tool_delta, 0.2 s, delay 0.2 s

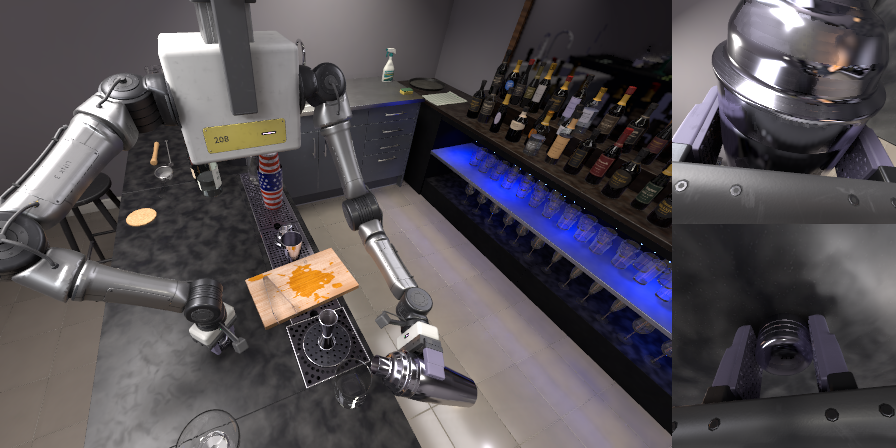R -258 745 375, 0 100 0, -44 0 -90, 40. L 207 639 247, -11 0 -99, -34 94 3, 83. Base. Camera 1745, 3 67 75, 100 -5 0

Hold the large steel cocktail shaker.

R500500501500500500524 L500499500500500500490
